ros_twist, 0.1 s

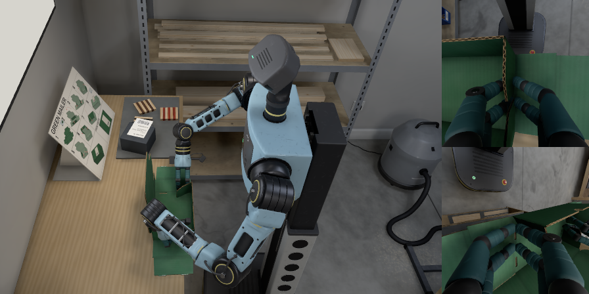R 323 -158 26, -3 57 -82, -4 82 57, 0, tips 19 -6 131, 19 7 130, -19 6 130, -19 -7 130. L 338 79 21, -28 -18 -94, -7 98 -17, 0, tips 19 2 130, 19 -12 131, -19 -9 130, -19 4 128. Base. Camera 270 917 1324, -6 -71 -70, -100 2 6

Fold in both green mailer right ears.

right_twist: {linear: {x: -0.021, y: 0.088, z: 0.002}, angular: {x: 0.00, y: 0.00, z: 0.00}}
right_gripper: {position: 0.000}
right_thumb: {thumb_x: 0.000, thumb_y: 0.000, thumb_z: 0.000}
right_index: {index_x: 0.000, index_y: 0.000, index_z: 0.000}
right_middle: {middle_x: 0.000, middle_y: 0.000, middle_z: 0.000}
right_ring: {ring_x: 0.000, ring_y: 0.000, ring_z: 0.000}
left_twist: {linear: {x: 0.002, y: 0.005, z: -0.001}, angular: {x: 0.00, y: 0.00, z: 0.00}}
left_gripper: {position: 0.000}
left_thumb: {thumb_x: 0.000, thumb_y: 0.000, thumb_z: 0.000}
left_index: {index_x: 0.000, index_y: 0.000, index_z: 0.000}
left_middle: {middle_x: 0.000, middle_y: 0.000, middle_z: 0.000}
left_ring: {ring_x: 0.000, ring_y: 0.000, ring_z: 0.000}
cmd_vel: {linear: {x: 0.000, y: 0.000}, angular: {z: 0.00}}
